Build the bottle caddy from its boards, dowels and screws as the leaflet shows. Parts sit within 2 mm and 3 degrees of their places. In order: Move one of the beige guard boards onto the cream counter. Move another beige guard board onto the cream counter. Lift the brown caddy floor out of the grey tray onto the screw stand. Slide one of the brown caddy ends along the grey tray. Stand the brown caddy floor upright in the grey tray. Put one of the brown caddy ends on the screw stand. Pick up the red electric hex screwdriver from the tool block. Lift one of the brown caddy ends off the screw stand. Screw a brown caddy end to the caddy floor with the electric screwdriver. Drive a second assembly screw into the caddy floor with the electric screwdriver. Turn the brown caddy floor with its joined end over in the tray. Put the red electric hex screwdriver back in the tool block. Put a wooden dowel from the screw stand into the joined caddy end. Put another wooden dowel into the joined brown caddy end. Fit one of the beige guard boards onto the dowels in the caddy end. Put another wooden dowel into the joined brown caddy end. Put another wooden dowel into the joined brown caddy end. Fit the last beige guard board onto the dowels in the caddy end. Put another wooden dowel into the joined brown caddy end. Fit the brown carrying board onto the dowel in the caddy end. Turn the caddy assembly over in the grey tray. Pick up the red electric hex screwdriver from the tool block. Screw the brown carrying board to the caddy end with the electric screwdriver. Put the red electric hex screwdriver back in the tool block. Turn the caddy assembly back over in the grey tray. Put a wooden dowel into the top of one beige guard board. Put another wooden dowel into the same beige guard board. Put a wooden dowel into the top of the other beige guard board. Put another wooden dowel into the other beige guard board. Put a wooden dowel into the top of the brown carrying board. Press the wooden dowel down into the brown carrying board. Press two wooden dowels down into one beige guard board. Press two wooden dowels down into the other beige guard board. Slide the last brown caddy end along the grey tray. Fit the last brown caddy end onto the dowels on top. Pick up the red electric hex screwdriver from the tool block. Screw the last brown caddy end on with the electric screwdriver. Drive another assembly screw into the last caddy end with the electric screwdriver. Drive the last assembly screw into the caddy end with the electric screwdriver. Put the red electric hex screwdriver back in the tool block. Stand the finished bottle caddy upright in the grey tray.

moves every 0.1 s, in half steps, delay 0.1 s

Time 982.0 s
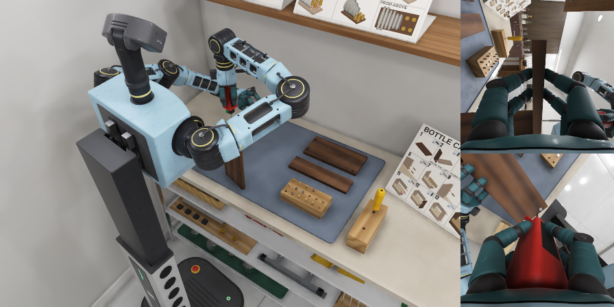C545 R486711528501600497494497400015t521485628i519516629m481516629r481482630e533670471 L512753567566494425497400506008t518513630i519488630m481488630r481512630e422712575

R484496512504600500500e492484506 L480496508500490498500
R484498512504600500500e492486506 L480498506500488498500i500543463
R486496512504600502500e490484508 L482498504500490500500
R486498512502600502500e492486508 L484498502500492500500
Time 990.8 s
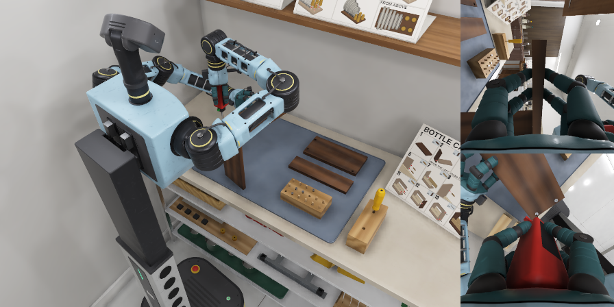C545 R478716537499600499505499400016t521485628i519516629m481517629r481483629e528671480 L510753567569494428497400505008t519513630i519488630m481487630r481512630e418710578

R504524498498580500500
R504524498498580498500
R504524496496582498500
R504524496496582500500
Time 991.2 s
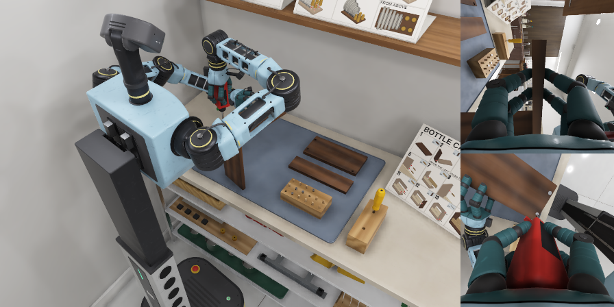C545 R479716537498600499462499408016t521485628i519516629m481517629r481483629e528669479 L510753567569494428497400505008t519513630i519488630m481487630r481512630e418710578

R504524498498582500500e502498496 L502500496
R504524498498582500500e500492496
R504522496498582498500 L500500498498500500500
R504522496496584498500 L500500498
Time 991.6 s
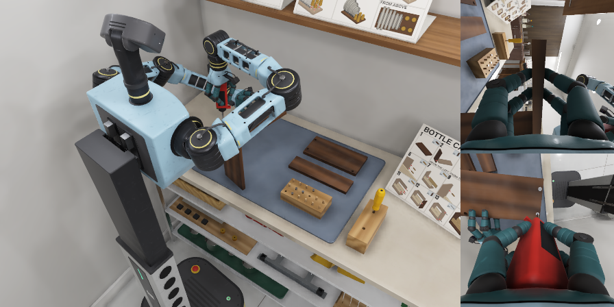C545 R479716537497600500425498434016t521484628i519516629m481517629r481483629e529668478 L510753567569494428497400505008t519513631i519488630m481487630r481512630e418710578

R504522498498584498500
R504522498498582498500 L500500498500500500500
R504522496498582498500
R502522496498582500500e500494496
